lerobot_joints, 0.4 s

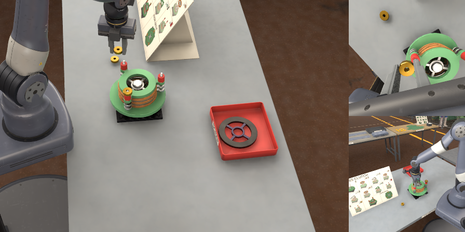R joints -20 23 107 0 49 -36, 393 123 979, 1 0 -100, 84 -55 1, 28. Torso joints 541. Base. Camera -95 -1137 2277, 31 56 -77, 90 -44 5
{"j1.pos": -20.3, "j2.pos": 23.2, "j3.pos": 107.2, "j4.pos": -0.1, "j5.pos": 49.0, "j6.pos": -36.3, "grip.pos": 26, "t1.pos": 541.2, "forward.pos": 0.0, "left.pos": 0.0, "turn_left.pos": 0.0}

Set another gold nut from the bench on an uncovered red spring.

{"j1.pos": -17.2, "j2.pos": 25.1, "j3.pos": 107.3, "j4.pos": -0.7, "j5.pos": 47.0, "j6.pos": -49.5, "grip.pos": 0, "t1.pos": 541.3, "forward.pos": -0.2, "left.pos": 0.1, "turn_left.pos": 0.0}
